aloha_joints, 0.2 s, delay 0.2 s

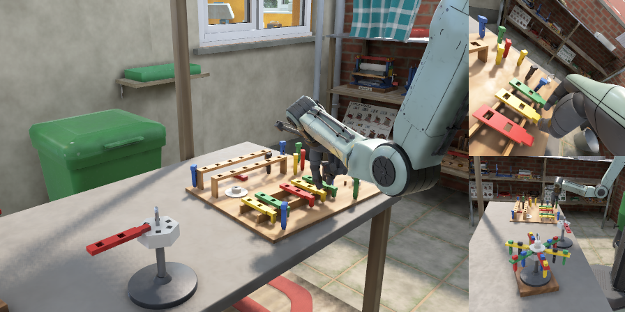R joints 0 13 88 -36 -91 73, 599 -112 80, 0 0 -100, 24 -97 0, 11, tips 19 35 148, 21 77 150, 8 53 89, -14 49 80. Torso joints 777. Base. Camera -337 587 582, 86 -38 -34, -41 -91 -2
[-0.005, 0.227, 1.532, -0.624, -1.582, 1.270, 0.09, 0.019, 0.035, 0.148, 0.021, 0.077, 0.150, 0.008, 0.053, 0.089, -0.014, 0.049, 0.080, 0.777, 0.000, 0.000, 0.000]

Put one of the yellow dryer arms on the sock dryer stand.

[-0.007, 0.224, 1.506, -0.624, -1.558, 1.288, 0.10, 0.020, 0.035, 0.148, 0.020, 0.078, 0.150, 0.008, 0.053, 0.089, -0.014, 0.049, 0.080, 0.777, 0.000, 0.000, 0.000]
